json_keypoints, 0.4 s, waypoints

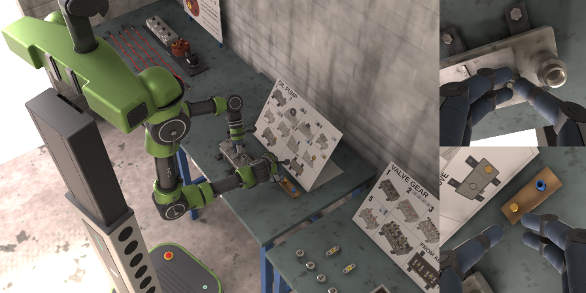R 507 -303 959, 45 -9 -89, -72 -63 -30, 19, tips 0 -19 146, 12 17 147, -12 17 147. L 511 -79 927, 1 1 -100, -61 -79 -2, 0, tips 0 10 145, 12 -9 146, -12 -6 145. Base. Camera -474 -1051 2517, 45 49 -75, 68 -73 -8
{"right": {"points": [453.2, -293.0, 1065.3, 521.0, -291.1, 964.4, 493.1, -315.6, 952.7], "thumb": [0.0, -18.6, 145.6], "index": [11.5, 17.3, 146.6], "middle": [-11.5, 17.3, 146.9]}, "left": {"points": [509.4, -80.3, 1047.4, 504.9, -86.8, 927.3, 517.2, -70.9, 927.6], "thumb": [0.0, 9.9, 144.9], "index": [11.5, -8.6, 146.4], "middle": [-11.5, -6.2, 145.1]}, "base": [0.0, 0.0, 0.000]}

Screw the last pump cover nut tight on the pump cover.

{"right": {"points": [453.8, -293.4, 1064.9, 521.6, -291.4, 963.9, 493.6, -316.0, 952.2], "thumb": [0.0, -19.1, 145.6], "index": [11.5, 18.0, 146.5], "middle": [-11.5, 17.4, 146.8]}, "left": {"points": [507.3, -74.0, 1046.0, 501.5, -74.4, 925.7, 521.2, -77.3, 926.4], "thumb": [0.0, 2.0, 141.8], "index": [11.5, -2.9, 144.2], "middle": [-11.5, -6.6, 145.2]}, "base": [0.1, 0.0, 0.000]}
